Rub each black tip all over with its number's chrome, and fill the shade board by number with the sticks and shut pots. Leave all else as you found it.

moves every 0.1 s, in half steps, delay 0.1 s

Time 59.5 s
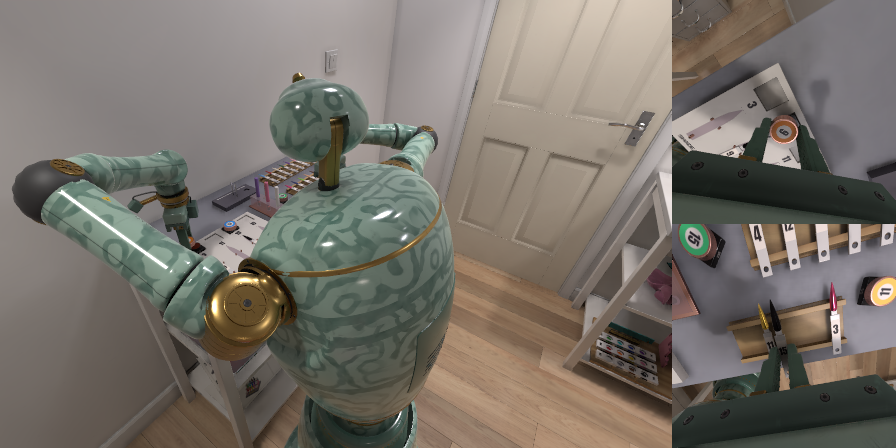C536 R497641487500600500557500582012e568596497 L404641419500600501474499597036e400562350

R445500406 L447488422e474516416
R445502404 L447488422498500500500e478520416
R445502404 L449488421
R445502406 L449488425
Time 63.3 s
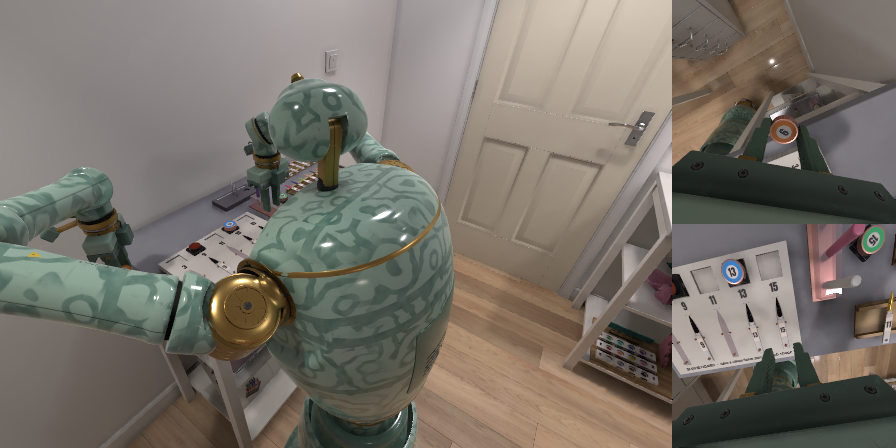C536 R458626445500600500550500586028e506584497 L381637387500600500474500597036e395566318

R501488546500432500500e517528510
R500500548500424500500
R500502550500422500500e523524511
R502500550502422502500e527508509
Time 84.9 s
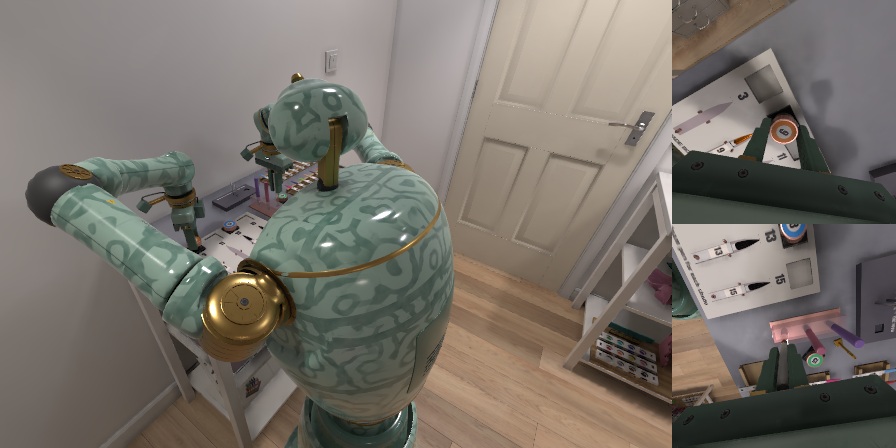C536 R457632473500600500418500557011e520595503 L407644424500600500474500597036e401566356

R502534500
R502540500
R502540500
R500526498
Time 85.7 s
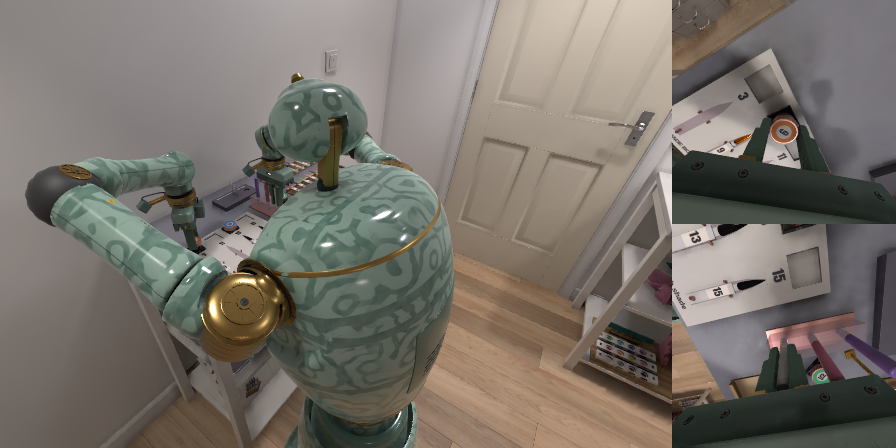C536 R457643473500600500418500557011e521603503 L407644424500600500474500597036e401566356

hold
hold
hold
R500494500
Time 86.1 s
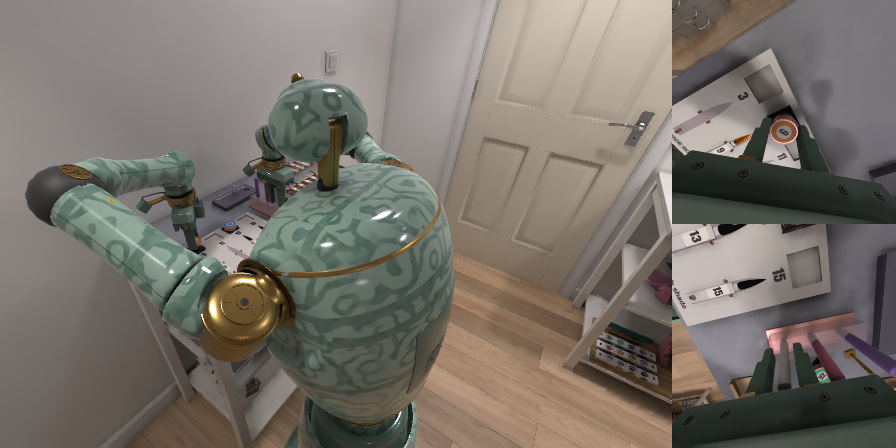C536 R457643474500600500418500557026e521603503 L407644424500600500474500597036e401566356

R500462500e496482500 L500506500
R502426498 L500514500
R502402498 L500518498
R500402504500502500500 L502514498
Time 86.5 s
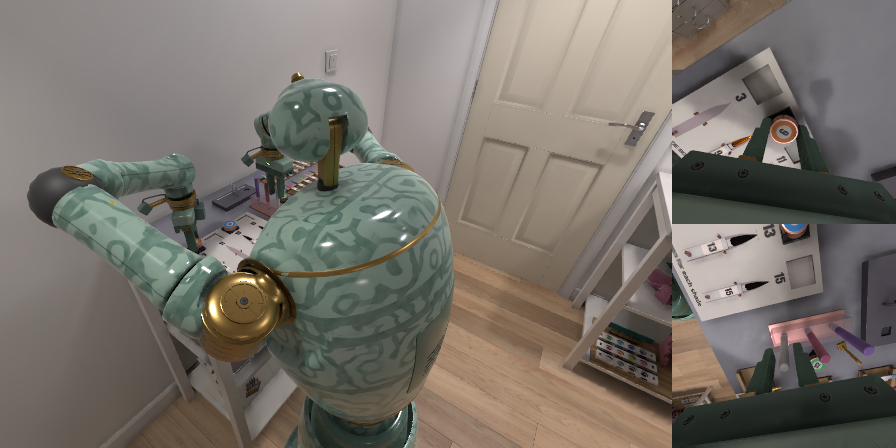C536 R457632473500600500418500557026e520598503 L407646425500600500474500597036e401567357

R499444530500514500500 L500514498
R499486561500526500524
R497510583498534500500
R498518589500538500500
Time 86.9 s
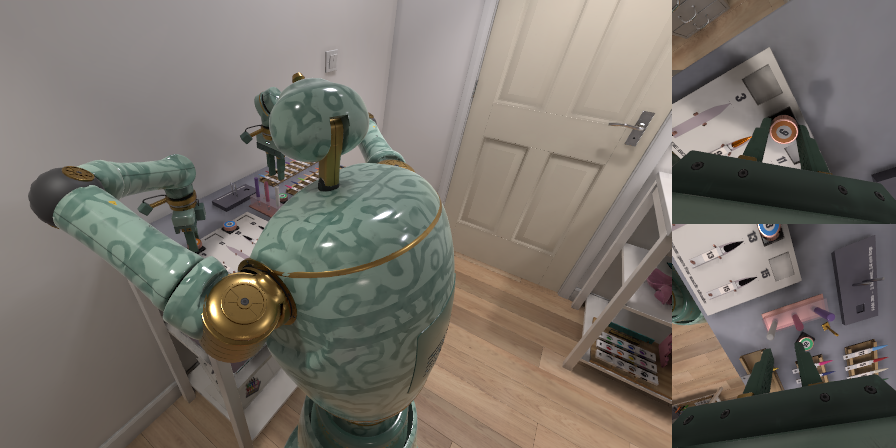C536 R457622482500600500426500567046e522589503 L407646425500600500474500597036e401567357

R498532573500532500500
R498548553500522500500e508538503
R499556528502510500500
R499554508502504500500
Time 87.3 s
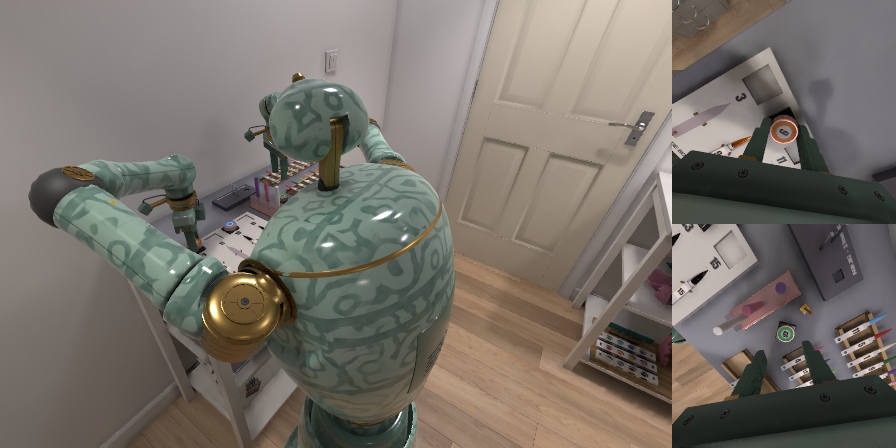C536 R457630496500600499441501581050e526594503 L407646425500600500474500597036e401567357

R498532500 L500514498
hold
R500500500
hold
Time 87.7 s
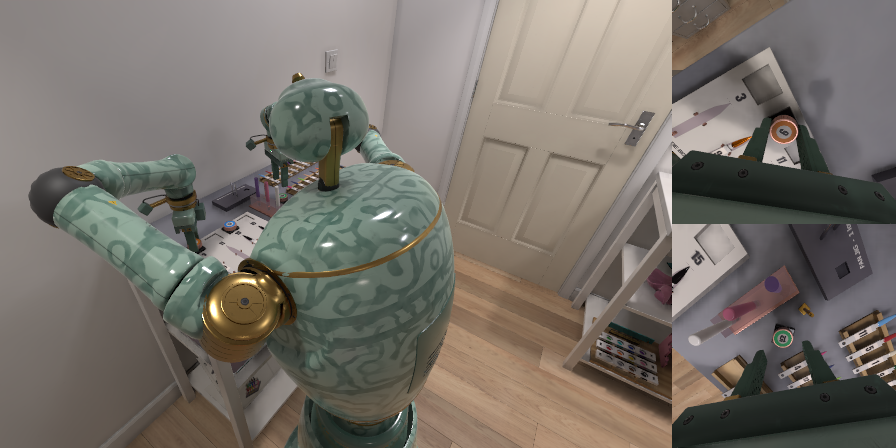C536 R457636497500600500442500581050e526599504 L407646425500600500474500597036e401567357

hold
hold
R498500500
hold
R498502500
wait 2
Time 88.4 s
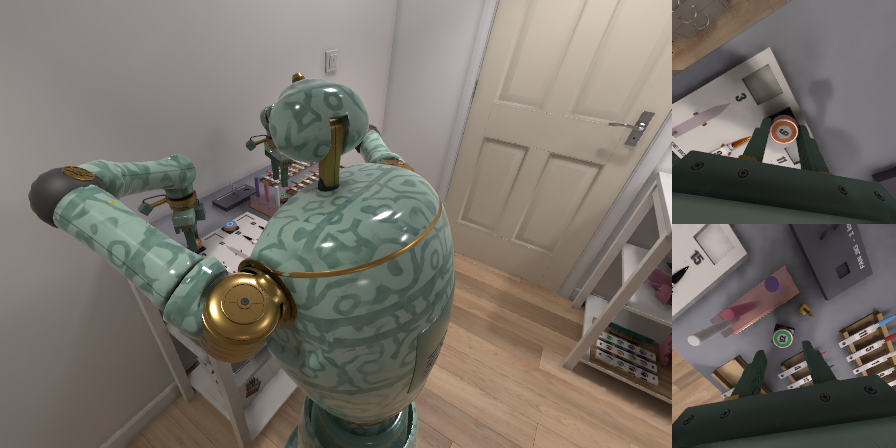C536 R457636497500600500442500581050e526599504 L407646425500600500474500597036e401567357

hold
L500508498
L500504498
L498504498
R500498498 L496504498
L498504496
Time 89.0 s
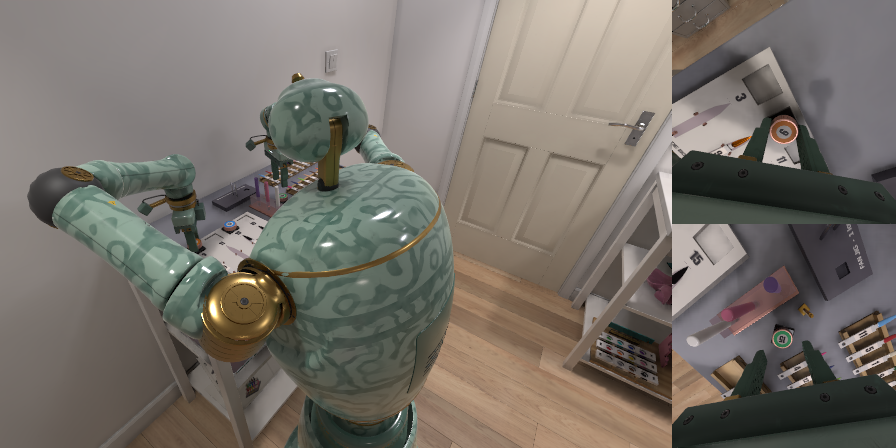C536 R457636497500600500442500581050e526599504 L407646425500600500474500597036e400567357

hold
L502500496
L504498498
L506500499
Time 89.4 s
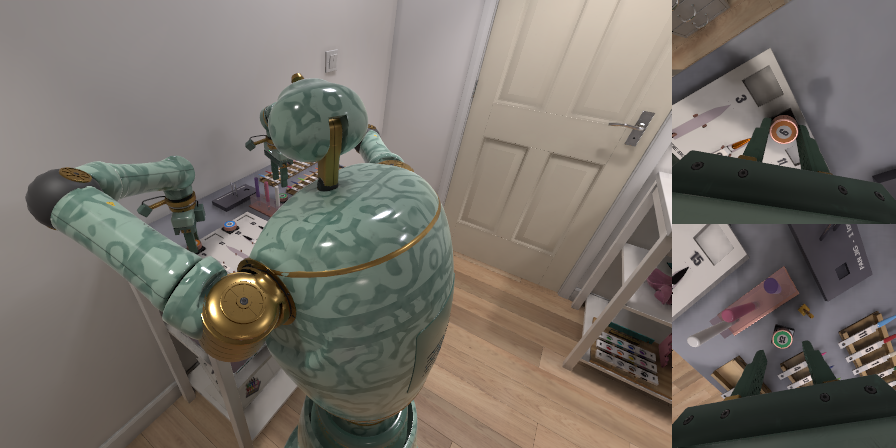C536 R456636497500600500442500581050e526599504 L407647424500600500474500597036e400567356

L504500504
hold
L498498504
L496498502
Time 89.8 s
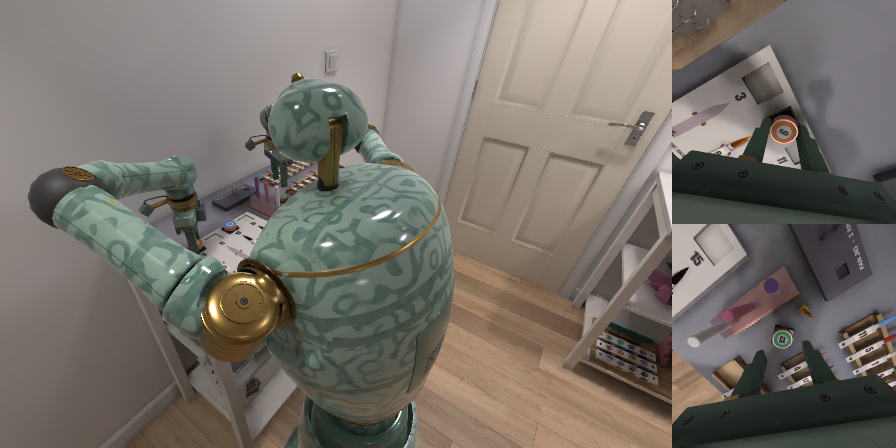C536 R456636497500600500442500581050e526599504 L408647425500600500474500597036e400567357

L496500500
L496500498
L498500496
L500500496
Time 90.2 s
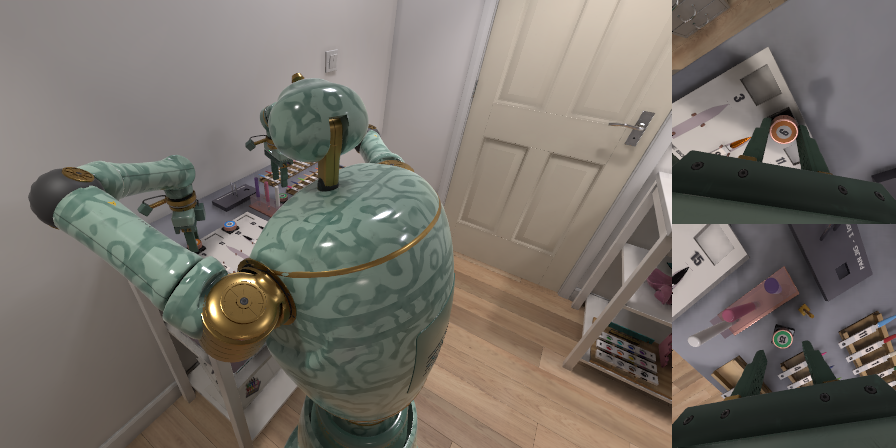C536 R456636497500600500442500581050e526599504 L407647425500600500474500597036e400568357

L502502498
L504504500
L504508500
hold
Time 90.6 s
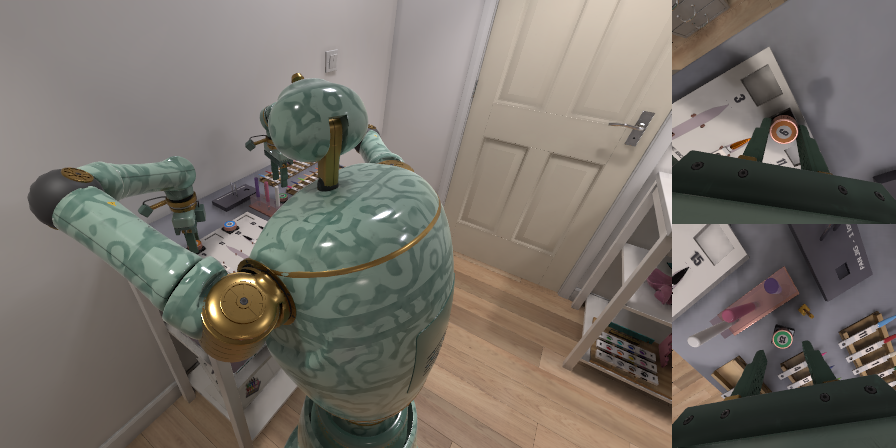C536 R456636497500600500442500581050e526599504 L407647425500600500474500597036e400568357

hold
hold
R502526500500500500497 L500502498500544500500
R504552498 L500502498500588500500
R504556498 L500504500500606500500
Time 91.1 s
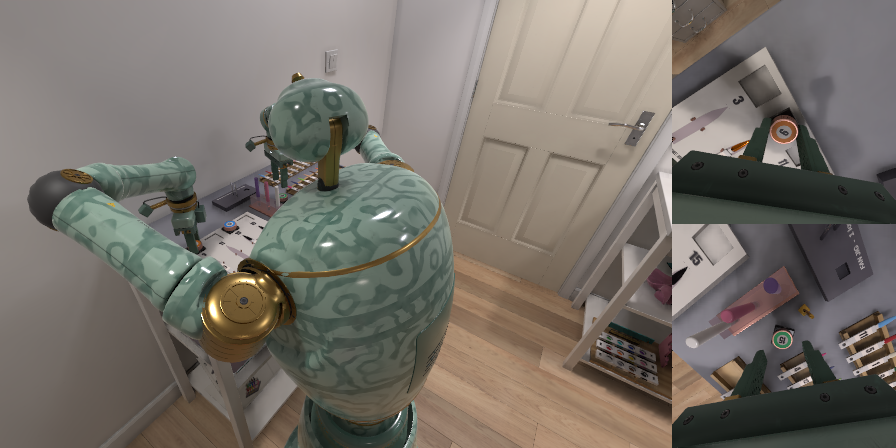C536 R457639497500600500442500581048e527600503 L407647425500600500486500599036e399569356

R504546500 L500502500500606500500
R502540500 L500502500500608500500
R500534500 L500502500500608500500
R500520498 L500502500500608500500
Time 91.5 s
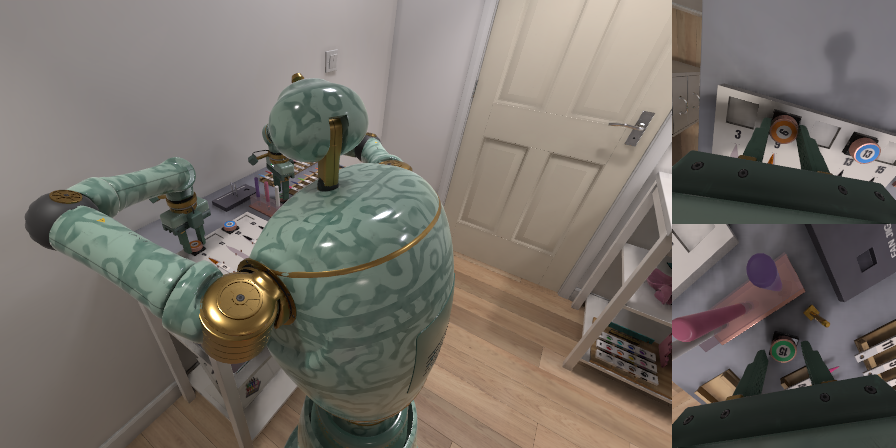C536 R457649497500600500442500581047e528606503 L407648424500600500560500580036e396577354

R502506500500500500475 L500502500500608500500
L500502500500608500500
L500502500500608500500
L500502500500608500500
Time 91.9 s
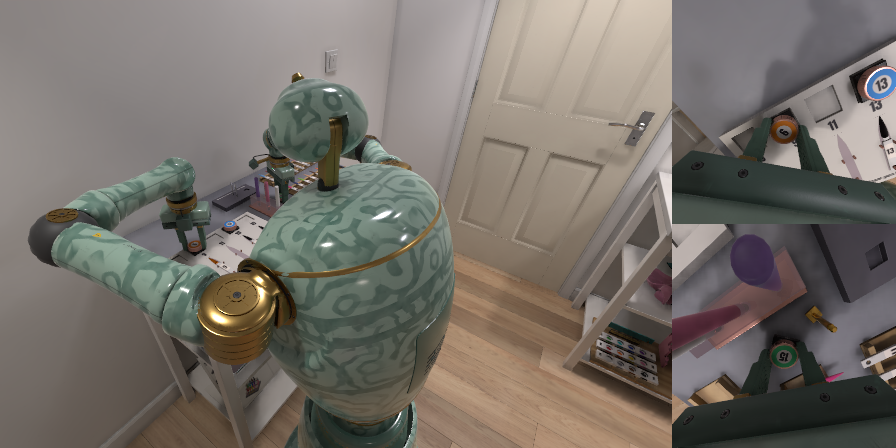C536 R457652496500600500442500581036e528607503 L407648424500600500599500512036e394585354

L500502500502606500500
L500502500502608500500
L500502500500608500500
L500502500500608500500
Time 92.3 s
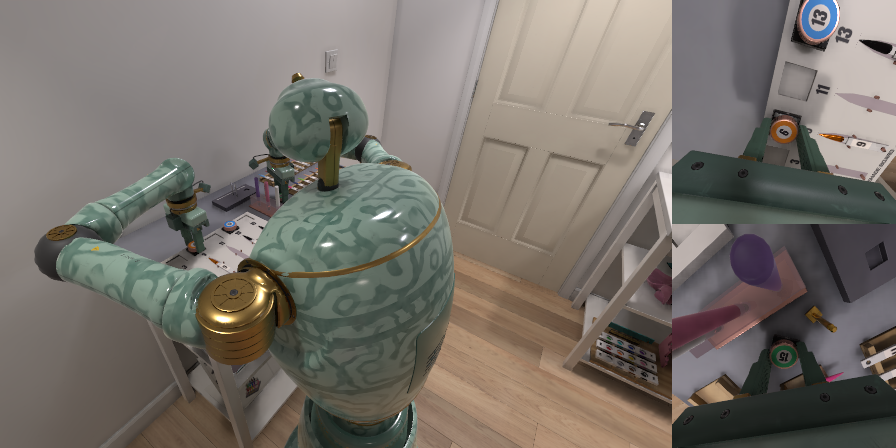C536 R457652497500600500442500581036e529607503 L407648424500600500578500437036e393593353

L502502500500608500500
L502500500500606500500
L502500500500606500500
L500500500500608500500
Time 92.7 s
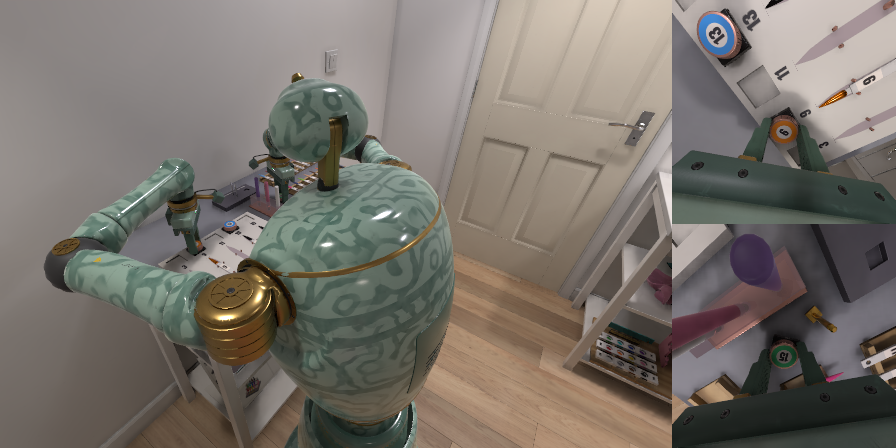C536 R457652497500600500442500581036e529607503 L407648424500600500509500400036e393600354

L500500500500608500500
L500500500500606498500
L500500500500606498500e509542505
L500500500502608500500
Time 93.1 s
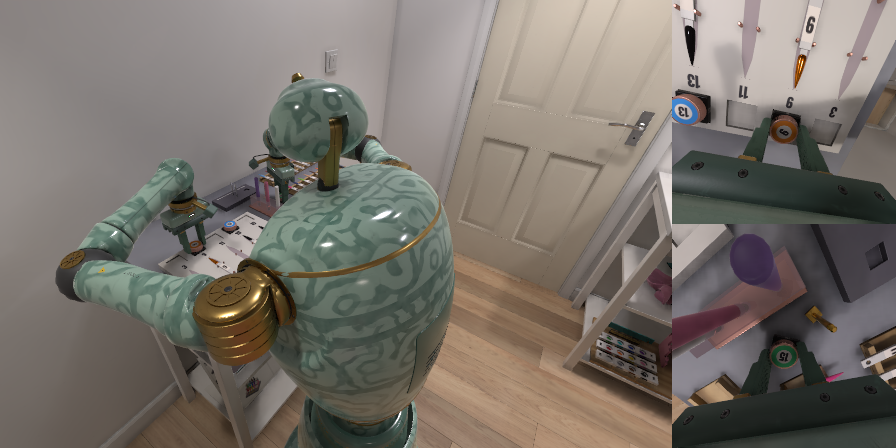C536 R457652497500600500442500581036e529607503 L407648424500600500435500424036e394606355

L502500500502606500500
L500500500500606500500
L500500500500600500500e507518505
L500500500500566500500
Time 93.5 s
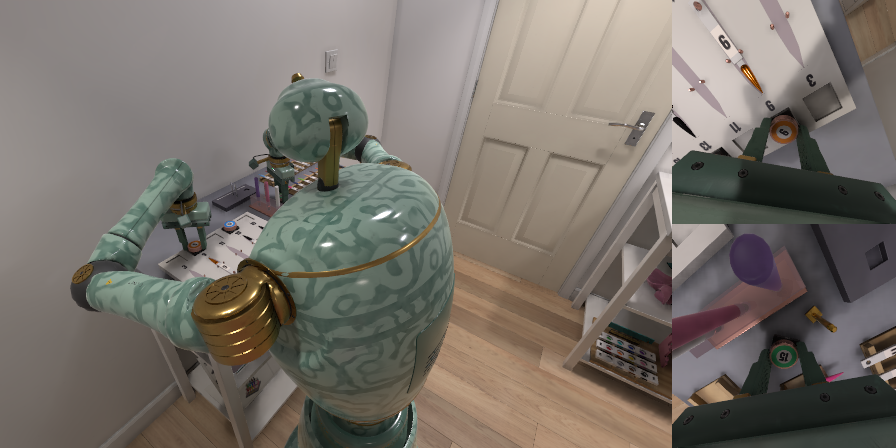C536 R457652497500600500442500581036e529607503 L407648424500600500400500492037e396614356

L500500498500528500500
hold
hold
L500500498500502502511
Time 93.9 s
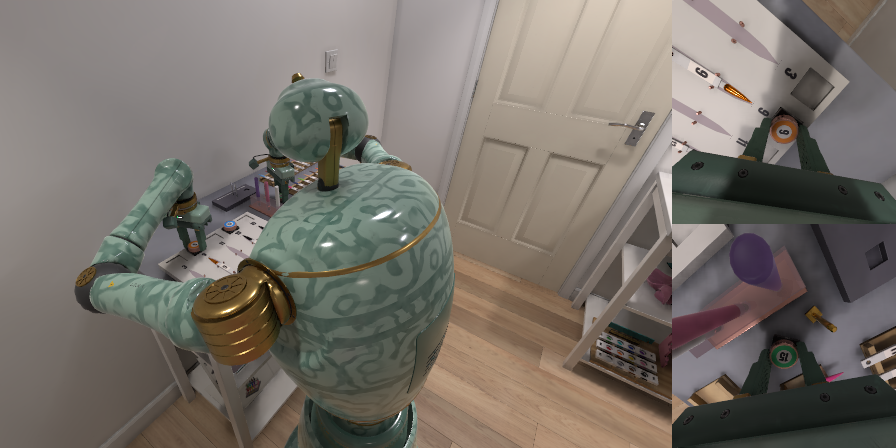C536 R457652497500600500442500581036e529607503 L407648424501600500402501521036e397615356

hold
hold
hold
R500496498 L502496502
